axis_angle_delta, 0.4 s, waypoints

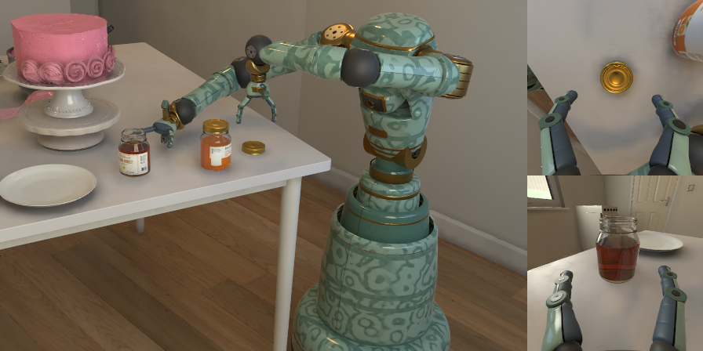R 624 -254 811, 88 46 -8, 46 -88 7, 83, tips 0 -50 97, 0 49 97. L 392 -144 844, 0 0 -100, 87 -49 0, 76, tips 0 44 97, 0 -43 97. Camera 1499 995 1438, -64 -64 -42, -72 69 5

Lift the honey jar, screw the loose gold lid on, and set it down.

right position: 1.1 0.6 0.3; rotation: 0.66 -0.25 -0.70 8.4; thumb: 0.0 0.1 0.0; index: 0.0 0.0 0.0
left position: -0.3 -0.7 -1.0; rotation: -0.85 -0.47 0.22 0.1; gripper: 7.6; thumb: 0.0 0.0 0.0; index: 0.0 0.0 0.0
